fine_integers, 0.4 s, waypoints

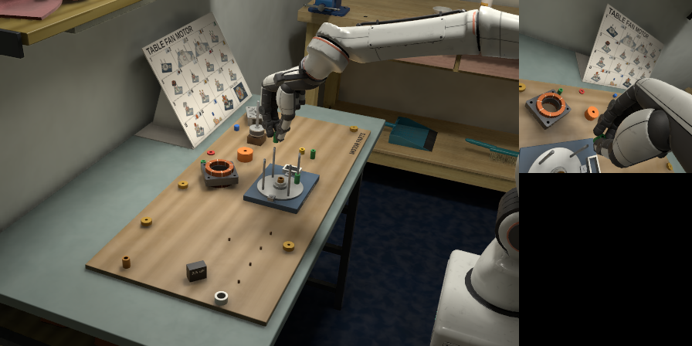R 632 -85 152, 4 -5 -100, 80 -59 6, 1, tips 21 55 177, 34 79 178, 8 78 178, -14 61 79, -32 60 72. Base. Camera 213 1103 766, 31 -81 -50, -92 -38 4
63214,-8549,15213,27513,13849,273,137,2138,5547,17664,3355,7863,17752,840,7766,17803,-1432,6116,7944,-3173,5966,7228,0,0,0

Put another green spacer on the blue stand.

62837,-6998,15615,27419,14313,262,0,2087,6248,17414,3305,7614,17702,861,7361,17619,-1470,6115,7943,-3121,5965,7219,-17,-24,-4
